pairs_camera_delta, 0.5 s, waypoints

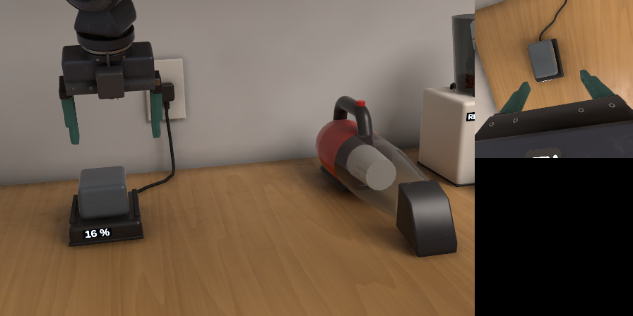R -167 -38 815, -4 80 60, 98 -9 18, 99. Camera 366, -3 -95 -30

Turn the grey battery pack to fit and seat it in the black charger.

position x=+4 y=-2 z=-4 rotation rx=-0.1 ry=+0.1 rz=-0.1
